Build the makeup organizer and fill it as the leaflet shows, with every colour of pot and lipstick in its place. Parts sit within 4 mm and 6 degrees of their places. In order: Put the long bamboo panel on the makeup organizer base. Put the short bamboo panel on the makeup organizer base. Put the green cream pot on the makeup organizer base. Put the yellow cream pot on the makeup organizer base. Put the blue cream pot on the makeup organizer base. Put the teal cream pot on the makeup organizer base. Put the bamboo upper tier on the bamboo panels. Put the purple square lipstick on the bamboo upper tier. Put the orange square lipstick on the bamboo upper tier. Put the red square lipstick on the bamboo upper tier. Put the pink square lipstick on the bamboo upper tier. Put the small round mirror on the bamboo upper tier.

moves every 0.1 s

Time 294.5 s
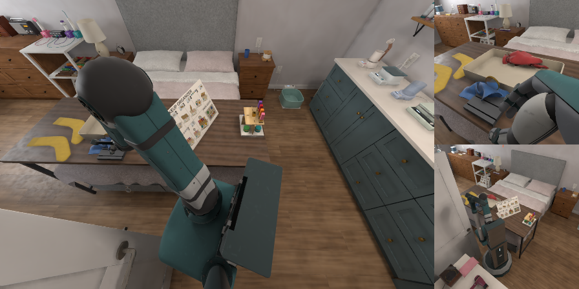C555 R375643349435573479480510597027t515525624i521568625m504568625e461533303 E430555

B532498430
R501500501 B531498431
R501500501 B529498436
B524499447
B517499462
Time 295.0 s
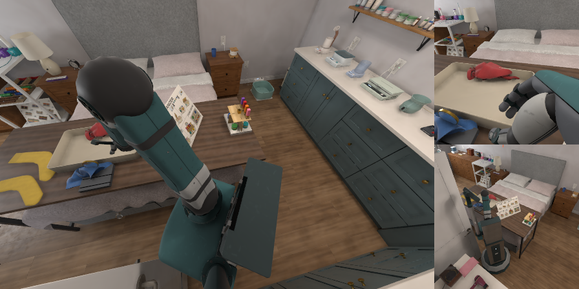C555 R375643349435573479480510597027t515525624i521568625m504568625e461533303 E430555

R501499499 B509499478
R501499499
R501499498
R500500499
hold
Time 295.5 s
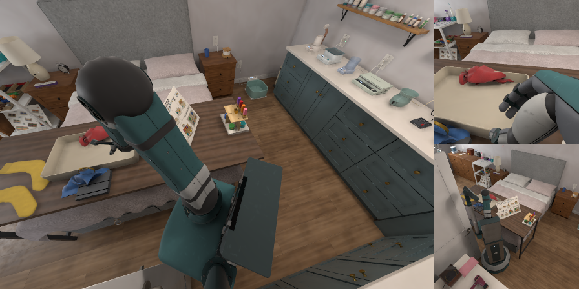C555 R375643349435573479480510597027t515525624i521568625m504568625e461533303 E430555

hold
hold
hold
hold
R493505499500499500500
R485511498500498500500
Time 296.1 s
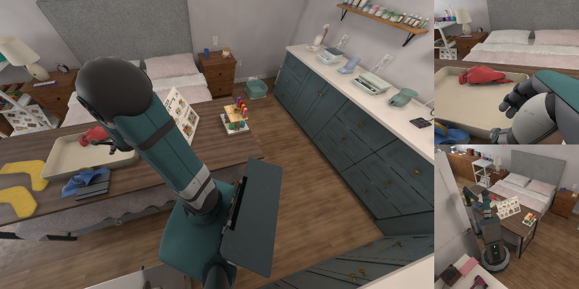C555 R374643349435573479479510597027t515525624i521568625m504568625e460534304 E430555

R474519498499497500500
R467523497499497501500
R463526496499496501500
R462528495499496501500
R461529496499496501500
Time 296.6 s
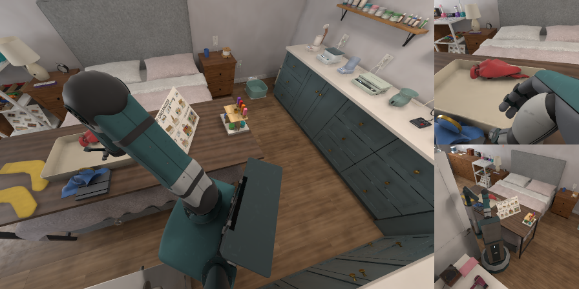C555 R357655347436572474473511596027t515525624i521568625m504568625e443543310 E430555

R461528496499497501500
R463526496499497501500
R467523496499497501500
R475518497
R484512498
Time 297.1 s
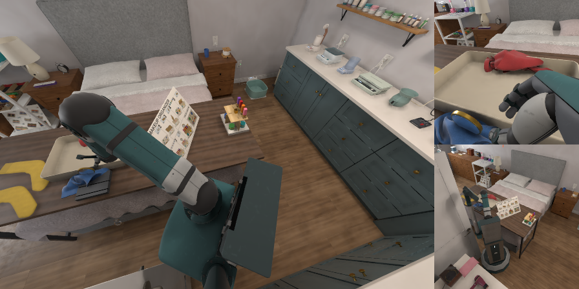C555 R340668344437571469468513594027t515525624i521568625m504568625e428556313 E430555

R492506500
R498502500500500500500
hold
hold
hold
R498500500
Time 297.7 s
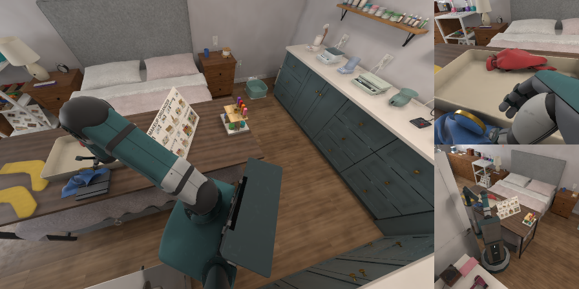C555 R338670344437571469468513594027t515525624i521568625m504568625e427558314 E430555

R495501499
R494502498500499501500
R495503498
R495503499
R495502499
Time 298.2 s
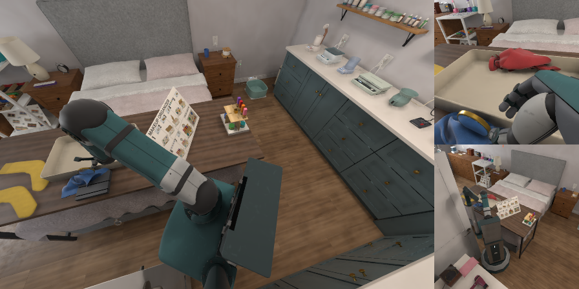C555 R335671343437571468467512594027t515525624i521568625m504568625e425559314 E430555

R494502498
R495502498500499500500
R495502498
R495502499
R494502499
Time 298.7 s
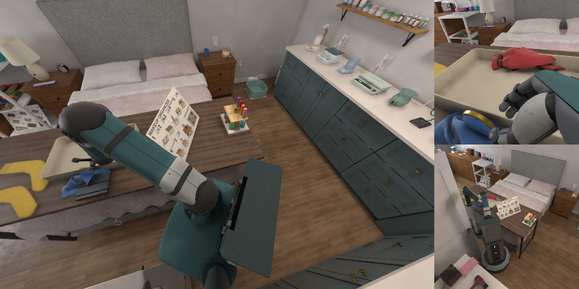C555 R332672342437571467466513593027t515525624i521568625m504568625e424561314 E430555

R494502499500499500500
R495502498
R495501498
R495501499
R495502499500499500500
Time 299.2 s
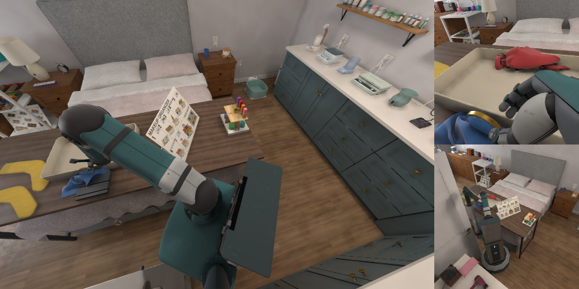C555 R329673342437571467465513593027t515525624i521568625m504568625e422563313 E430555

R495503499
R494502498
R494502498
R495502498500499500500
R495502499
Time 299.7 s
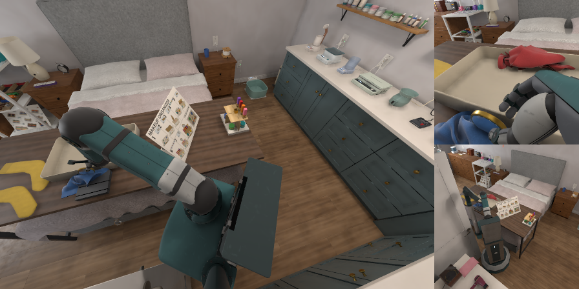C555 R326674341438571466464513592027t515525624i521568625m504568625e421565313 E430555

R495502499
R495502499
R495502498500499500500
R494502498
R494502499
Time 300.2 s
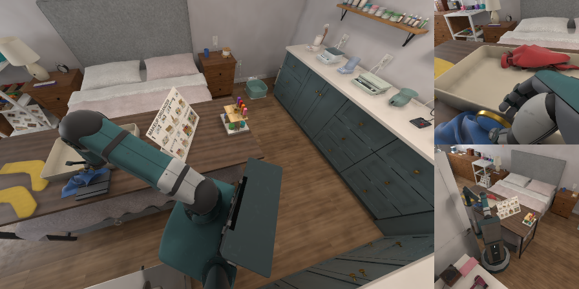C555 R323675340439571465463513592027t515525624i521568625m504568625e419567313 E430555

R495502499
R495502499
R495502498500499500500
R495502498
R495502499
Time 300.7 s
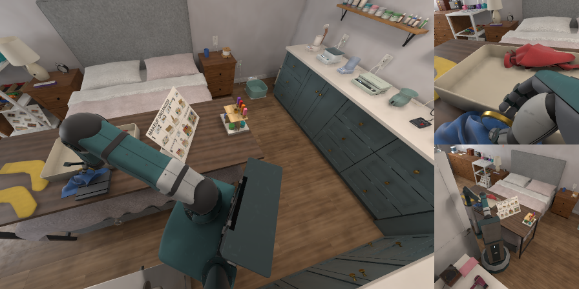C555 R321676339439571465462513592027t515525624i521568625m504568625e418569313 E430555

R495501499
R496501499
hold
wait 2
Rt500504500i500496500m500495500
hold
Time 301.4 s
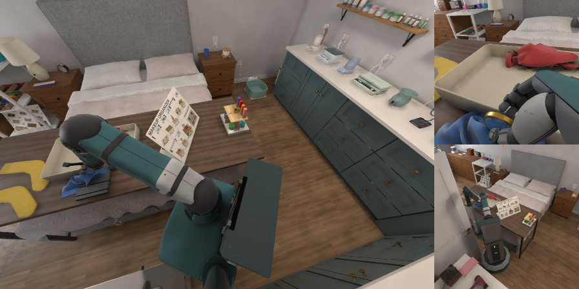C555 R319677339439571464462513591026t515526624i521568625m504567625e417570313 E430555

hold
Rt500503500i500496500m500495500
Rt500503500i500496500m500495500
Rt500503500m500495500
Rt500503500i500496500m500495500
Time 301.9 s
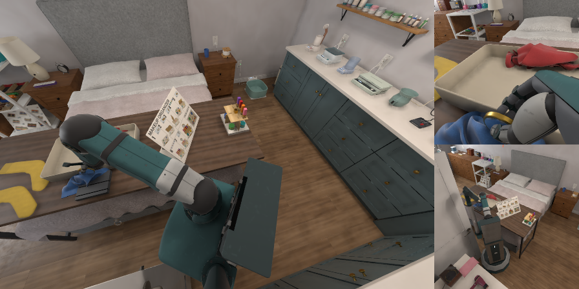C555 R320677339439571464462513591015t515531624i521562625m504560625e417570313 E430555

Rt500503500i500496500m500495500
Rt500503500i500496500m500495500
Rt500504500i500496500m500495500
Rt500499500i500496500m499500500
Ri500496500m500501499
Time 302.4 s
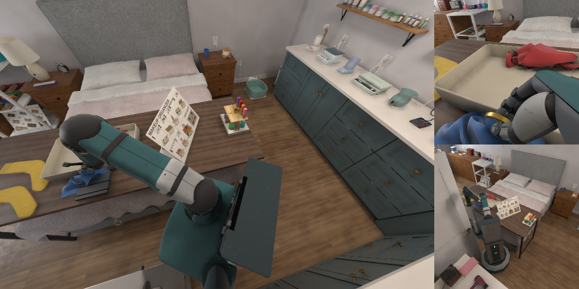C555 R319677339439571464462513591006t515533625i521556625m504554626e417570313 E430555

Ri500495500
Rt500503500i500500499m500498500
Rt500508499i500499499m500496500
Rt501511497i500498498m500496499
Rt501509497
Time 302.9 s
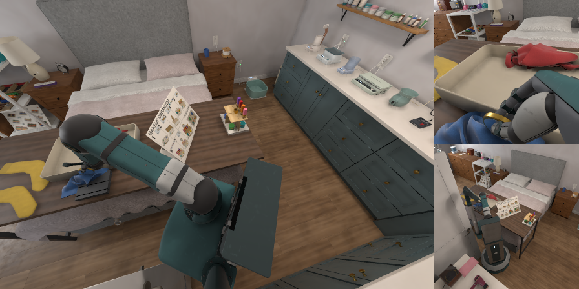C555 R320677339439571464462513591005t515534625i521554625m504554626e417570313 E430555

Ri500495499m500496498
Rt500508498m500495498
hold
hold
R500493500
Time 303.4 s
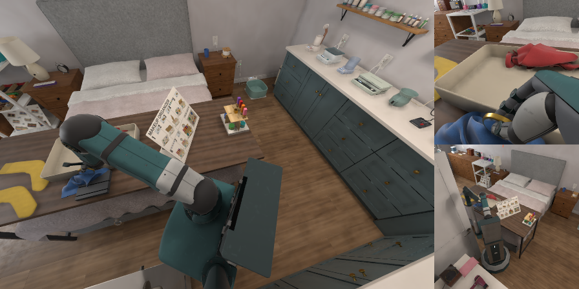C555 R320677339439571465462513591004t515534624i521553625m504554626e417570313 E430555

R500487500
R500483500
R501482500
R503483501
R508483502
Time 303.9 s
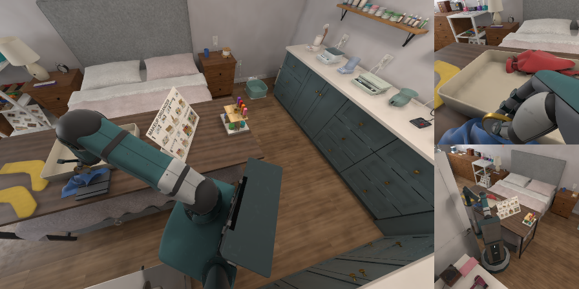C555 R320669339439571465462513592004t515535624i521554625m504554626e420564312 E430555

R521485505500502500500
R533484509500503500500
R544482511500504500500
R549481511500505499500
R551479511501505499500
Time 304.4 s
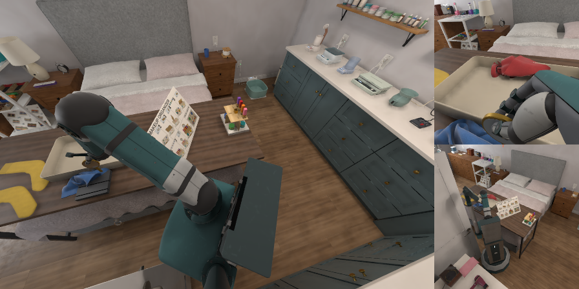C555 R338660344437571469468512594004t515535624i521554625m504554626e432552311 E430555

R551477509501505499500
R551475507501505499500
R551474505501504499500
R548474504501504499500
R545475504501504499500
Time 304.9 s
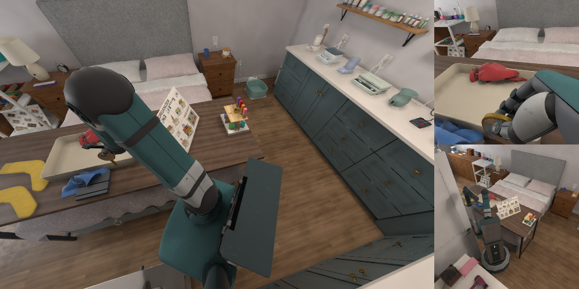C555 R363648347435572476476510596004t515535624i521554625m504554626e451538307 E430555

R535481504501504499500
R524487503
R512494502500501499500
hold
hold
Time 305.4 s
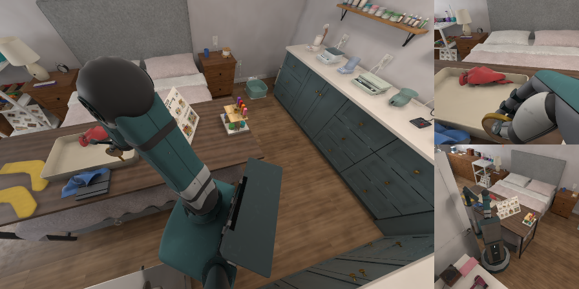C555 R374642349435573479480510597004t515535624i521554625m504554626e462533303 E430555

hold
B499500504
B494500514
B487500529
R501498498 B479499541
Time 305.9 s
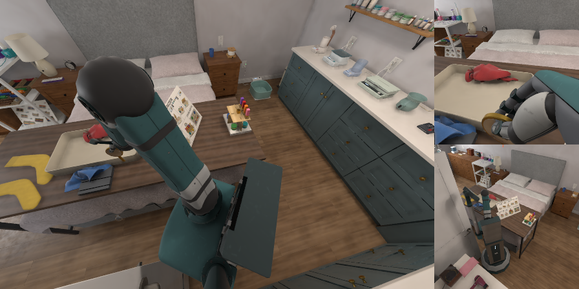C555 R375642348435573479480510597004t515535624i521554625m504554626e463533301 E430555

B474499550
R501499499 B469499556
B467499562
B466499567
B467499568
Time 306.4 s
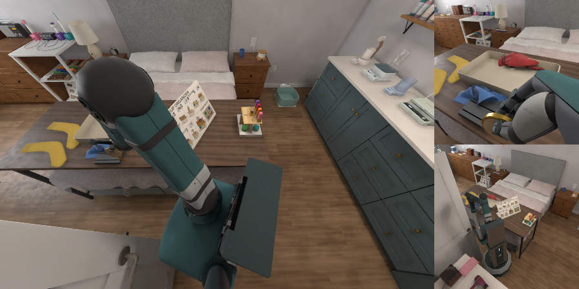C555 R374642348435573479479510597004t515535624i521554625m504554626e462533303 E430555

B469499564
B472499556
B478500545
B484500532
B492501518
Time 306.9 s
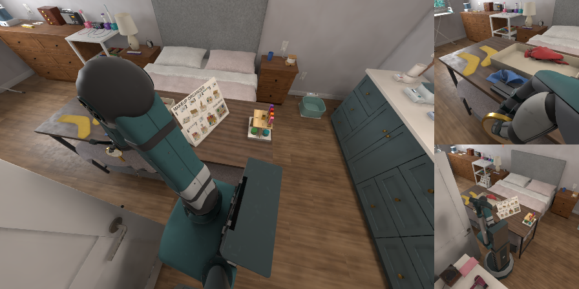C555 R374641349435573479479510597004t515535624i521554625m504554626e461533303 E430555

R499501501 B495501508
Rt501508498i499495498m501495498 B491501507
R501500501 B481500511
B469500515
B458500516
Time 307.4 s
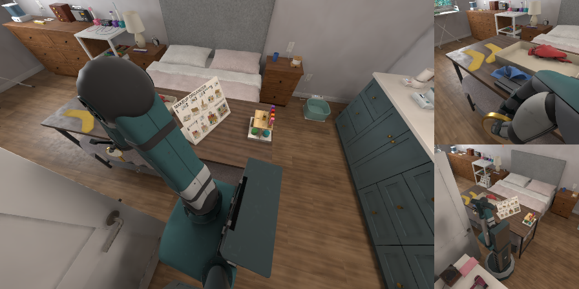C555 R375642349435573479480510597004t516534625i521553625m505553626e464533302 E430555

R501499500 B449500519
B442500524
B437499528
R501499499 B432499531
B429498531
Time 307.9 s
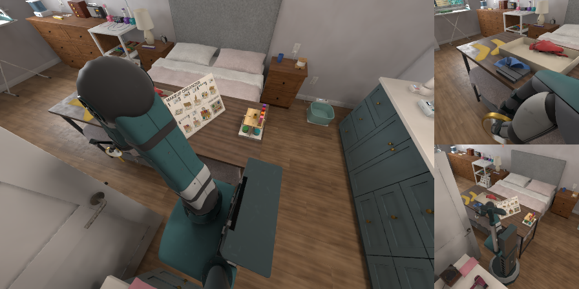C555 R375642349435573479480510597004t516534625i521553625m505553626e462533303 E430555

B429499531
B431498530
B434499529
B438499527
B445499524
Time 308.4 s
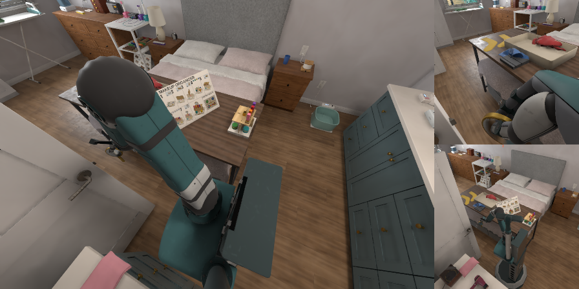C555 R374641349435573479480510597004t516534625i521553625m505553626e464533301 E430555

B453499522
B463499516
R499501501 B473500511
B484500506
B493500504
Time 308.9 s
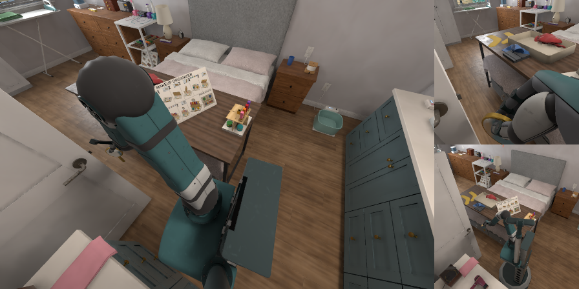C555 R374641349435573479480510597004t516534625i521553625m505553626e461533303 E430555

B496500507
B492500513
B485500520
B479499527
R501499499 B473499534
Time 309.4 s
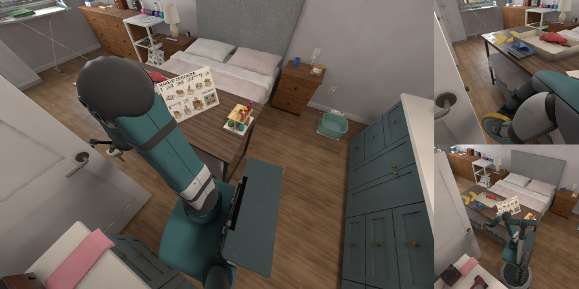C555 R375642349435573479480510597004t516534625i521553625m505553626e462533303 E430555

B468499541
B462498547
B458498554
R500499499 B453498558
B449497564
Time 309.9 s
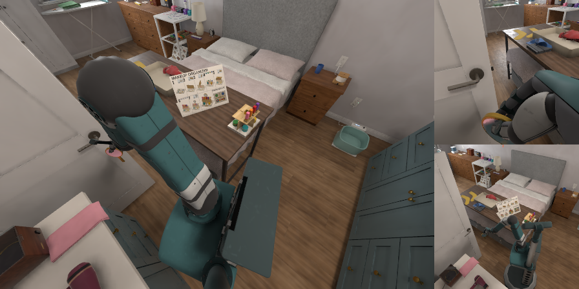C555 R374642348435573479479510597004t516534625i521553625m505553626e462533303 E430555

R500500500 B445496571
B442496574
B438496576
B436495580
B434495585
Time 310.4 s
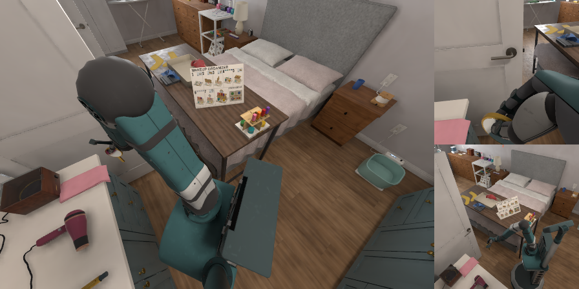C555 R374642348435573479479510597004t516534625i521553625m505553626e462533303 E430555

B432494586
R500500500 B431494587
B431494587
B430494586
B431494586
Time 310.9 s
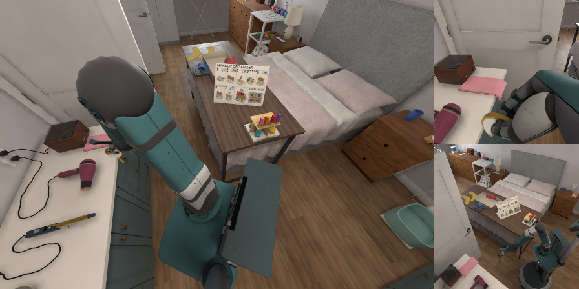C555 R374642348435573479479510597004t516534625i521553625m505553626e465533300 E430555

B432494585
B433494584
B435495581
B438495578
B440495575
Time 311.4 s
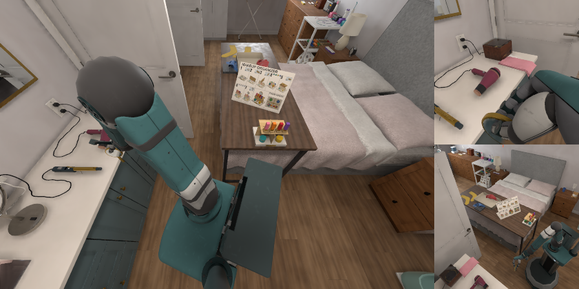C555 R374642348435573479479510597004t516534625i521553625m505553626e461533303 E430555

B443495572
B447496566
B451496560
B456497554
R500500501 B460497547
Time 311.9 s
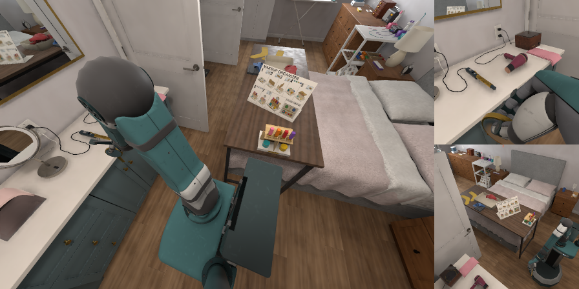C555 R374642348435573479479510597004t516534625i521553625m505553626e462533303 E430555

B465498540
Rt499508498i500496499m500495497 B471498534
B477499526
B482499519
R500500501 B487499513
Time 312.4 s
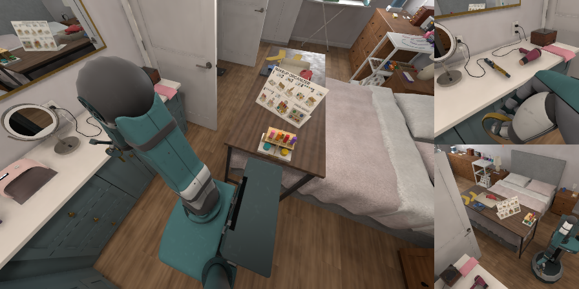C555 R374642348435573479479510597004t516534625i521554626m504553625e462533303 E430555

R500500501 B493499508
B497499502
B495499502
B490499503
B483499503
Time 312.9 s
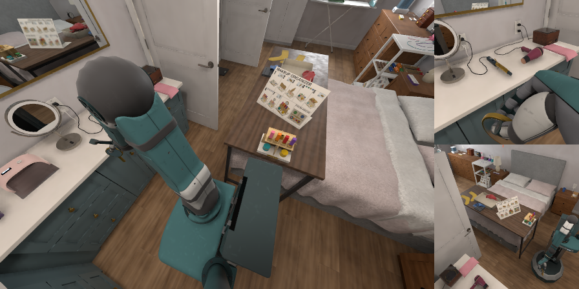C555 R375642348435573479480510597004t515534625i521554626m504553625e463533302 E430555

B476499500
B470499499
B465500496
B460500496
B454500497
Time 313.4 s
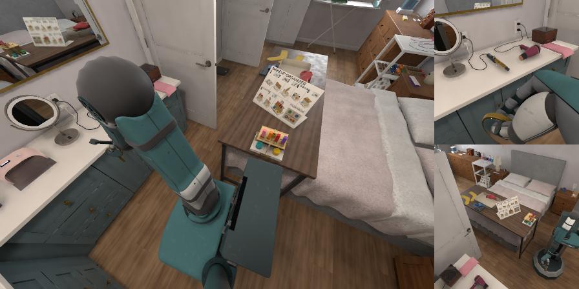C555 R374642349435573479480510597004t515534625i521554626m504553625e464533302 E430555

B449500499
B444501499
B440501501
B437501503
B433501505
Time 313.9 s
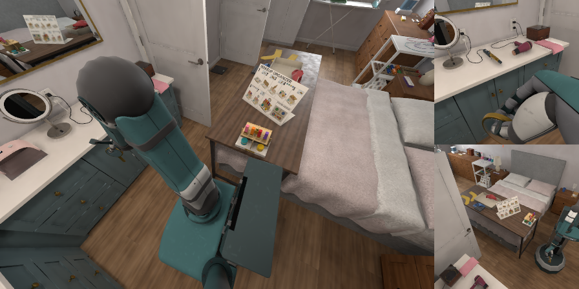C555 R374642349435573479480510597004t515534625i521554626m504553625e462533303 E430555

B430501506
B427501508
B426501510
B424501511
B423500512
